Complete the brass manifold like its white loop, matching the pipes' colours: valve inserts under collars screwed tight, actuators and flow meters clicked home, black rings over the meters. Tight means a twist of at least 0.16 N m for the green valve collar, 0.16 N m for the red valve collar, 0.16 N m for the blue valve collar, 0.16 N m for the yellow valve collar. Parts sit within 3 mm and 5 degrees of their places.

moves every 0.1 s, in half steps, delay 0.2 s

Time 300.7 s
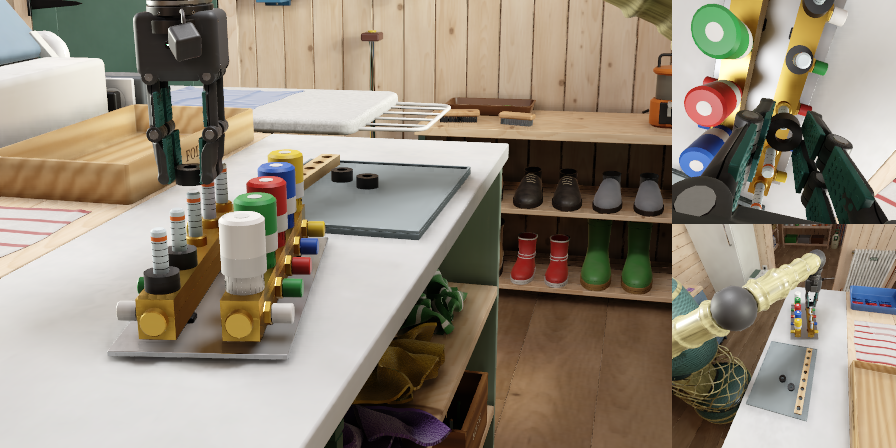C516 R461551487499600500401499511028e534483581

R501522502
R500528500500498500500
R500536500
R500540500
R502538499
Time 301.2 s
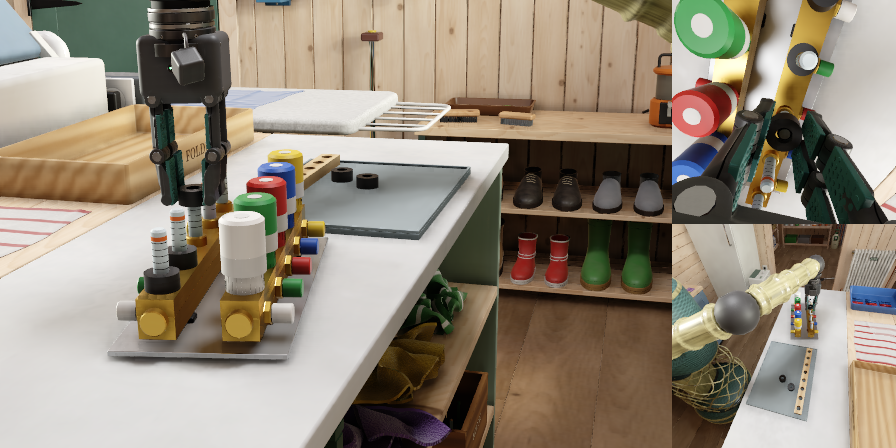C516 R461557487500600500401500510028e532486582

R502532499
R502528499e493518503
R502524499
R500524500
R502522499
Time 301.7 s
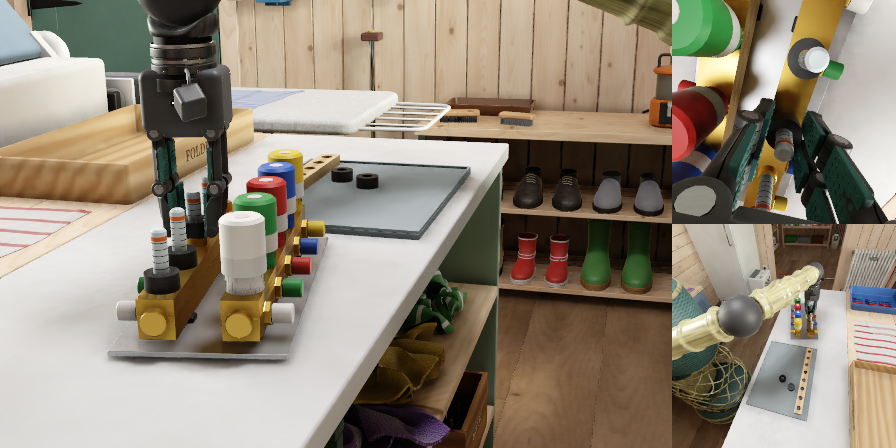C516 R461565487499600500400499510028e531489582

R502518499
R502512499
R502508499
R502506499
hold
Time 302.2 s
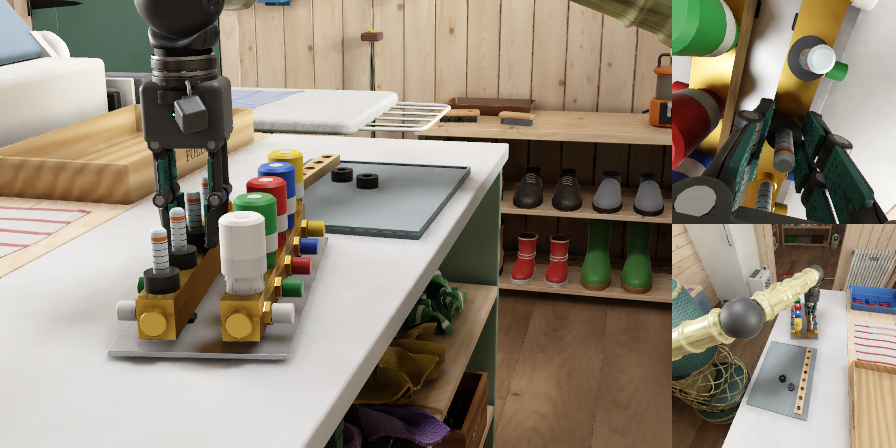C516 R461567487499600500400499510028e531490583

hold
R502504499
R502502499499500498511
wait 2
R499498498
R499496498
R500484500
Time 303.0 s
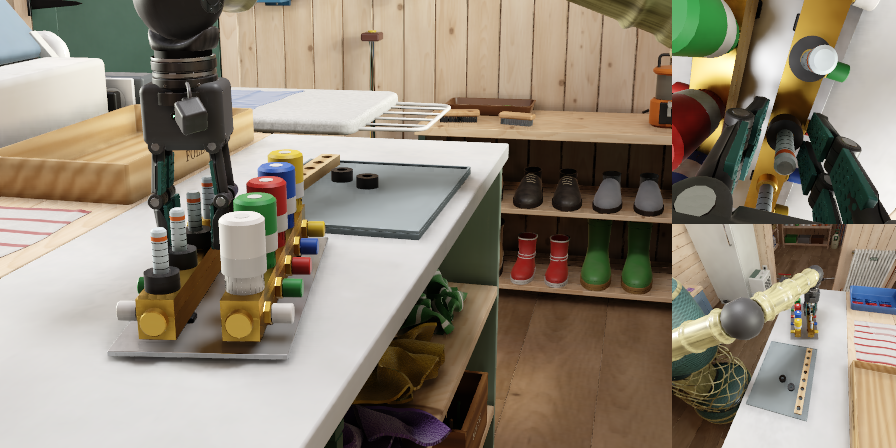C516 R461568487500600500400500510040e531491583

R501466502
R501442504e510478505
R506426510500496500500e513472512
R515424533500494500500e519464533
R526432556500492500500e526460556
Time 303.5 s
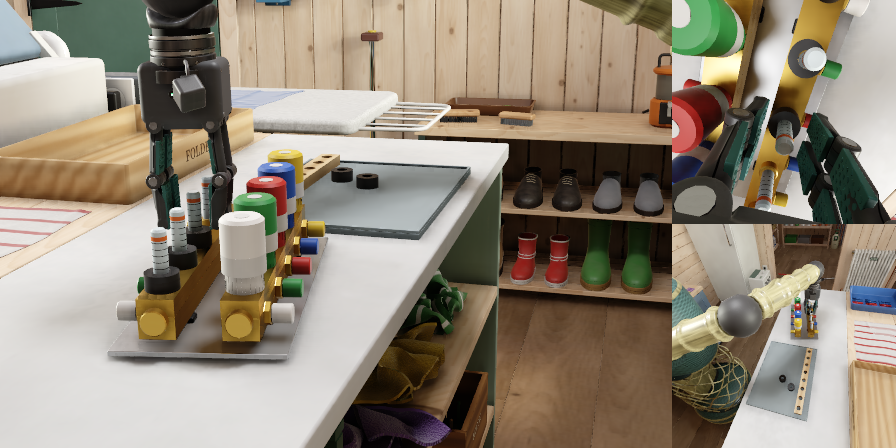C516 R461561487500600500400500510040e532488583

R534448577500492500500e530466578
R540464587502492499508e533474590
R543480595502492499500e535480596
R546490596500492500500e538486599
R546496596499492498500e540494598
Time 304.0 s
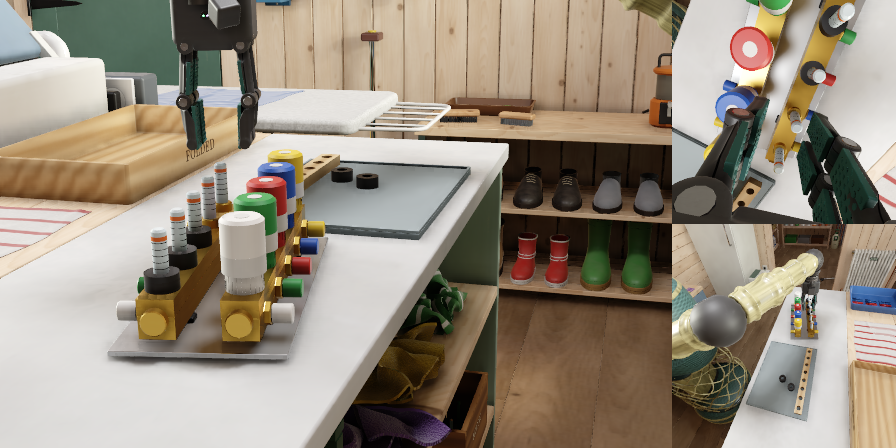C516 R469545503499600500400499503041e539478600

R546502596501492497500e541500596
R544510597501492497500e542504593
R544512597501492497500e546506591
R546514596502492499500e550510590
R546518596500492500500e551514587
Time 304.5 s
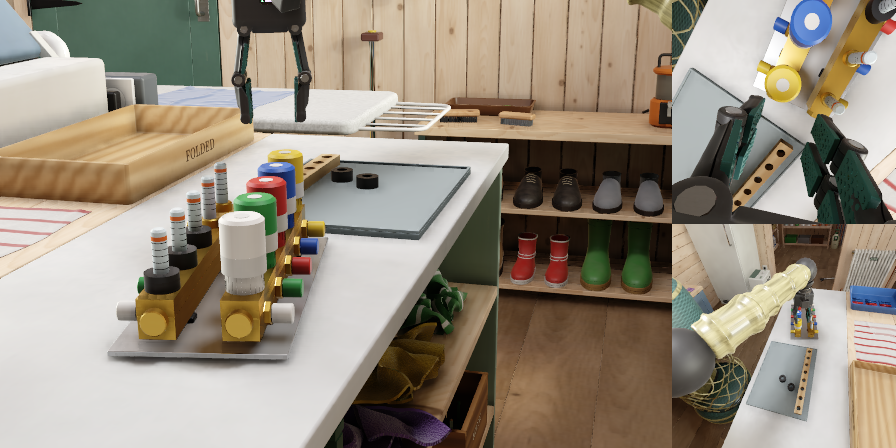C516 R481544529499600500400499495048e551476626

R545522594499492498500e553518587
R543524595501492497500e553522582
R542528593502492499500e556526579
R544530590502492499500e558528576
R544534590501492497500e559532574
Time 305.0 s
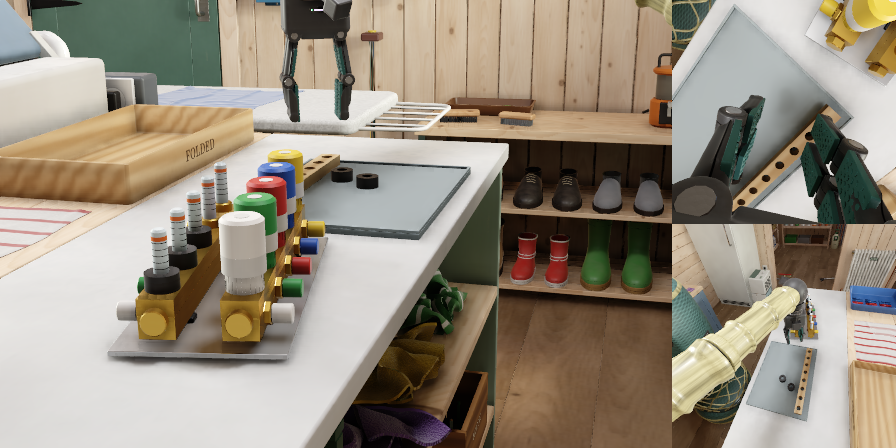C516 R493549555499600500401499487048e565481650

R540536587499492498500e559534569
R536536576500492500500e555532558
R531536563502492499500e543530545
R522534545502492499500
R514530531502494499500
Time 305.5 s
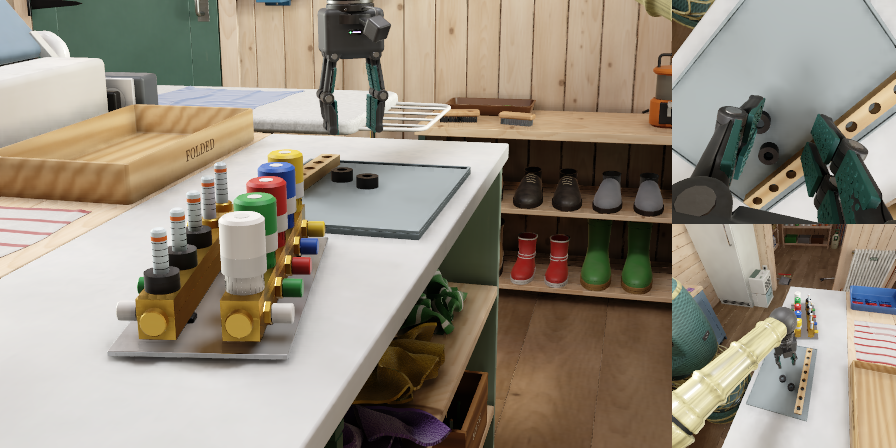C516 R504558579499600499402499480048e581489670

R508522516502494499500
R504512505
hold
R499502498
hold
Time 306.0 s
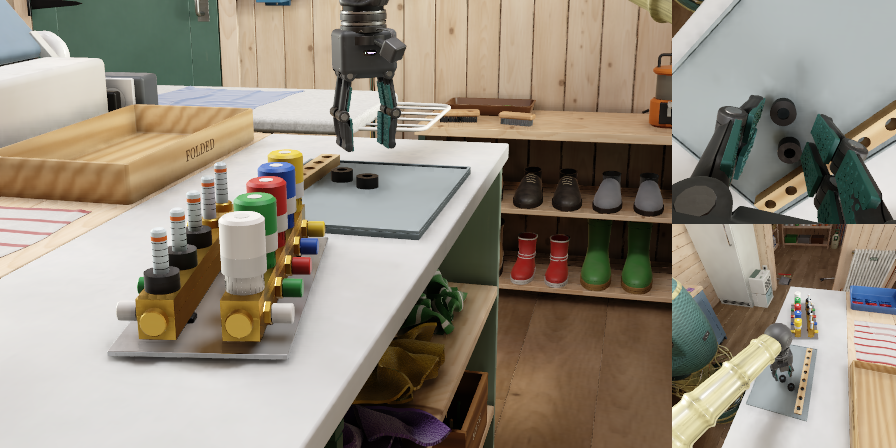C516 R508565586500600500403500474048e587494676

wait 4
R499498498
hold
hold
hold
R502516499500500500493
R504532499
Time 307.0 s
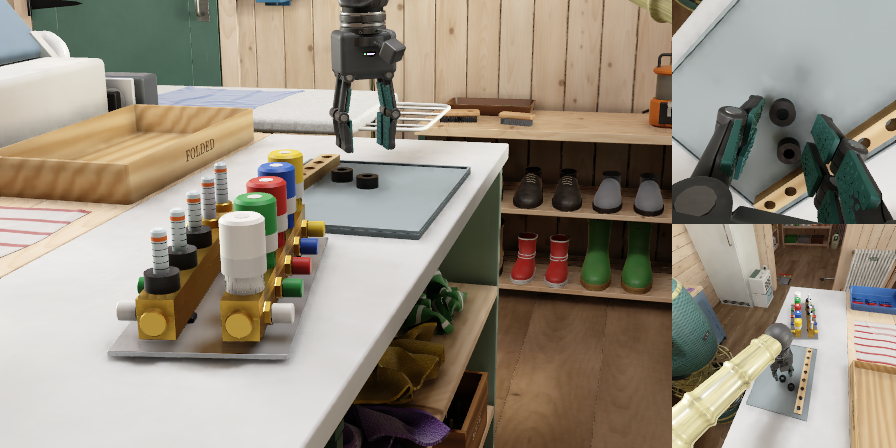C516 R508566586500600501403500474048e586494675

R504548499e494522507
R502552499e489528504
R500542500
R499524498
R501510497
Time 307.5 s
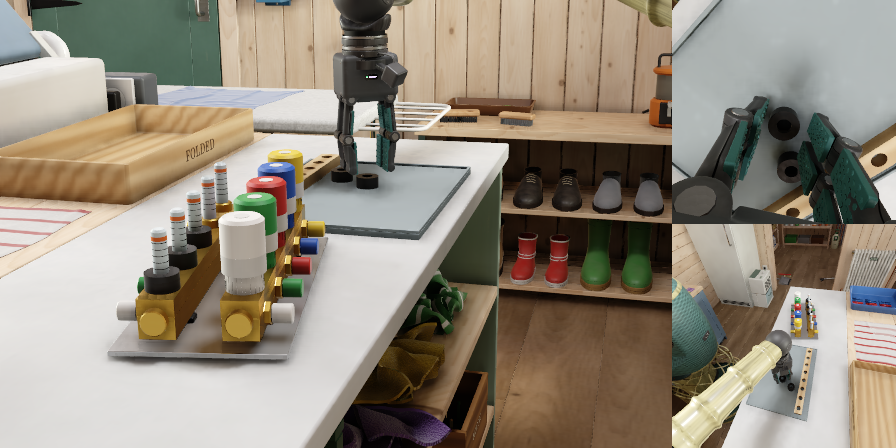C516 R508575586500600501403500474041e585498676

hold
R500502500
R500500500498500501460
hold
R500498500500500500500
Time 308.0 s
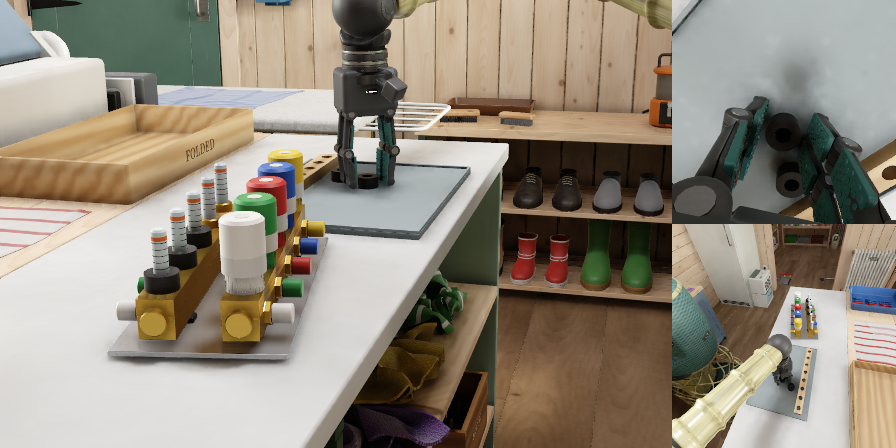C516 R508578586500600501403500474041e584499676

hold
R499500498
hold
hold
R497486493
R492472484
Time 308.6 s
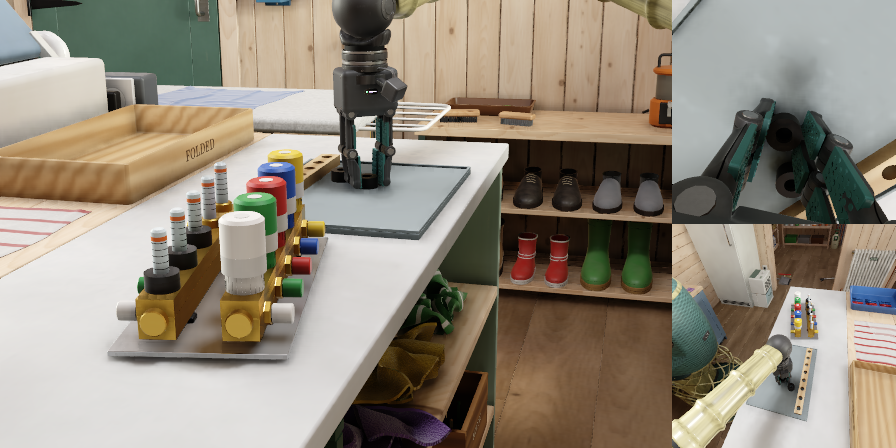C516 R508578586500600500403500474028e584499676

R482460464500502500500
R472454444500504500500e461470459
R462450429502506499500e447468446
R457450422500510500500e443464436
R455452417500510500500e441466431
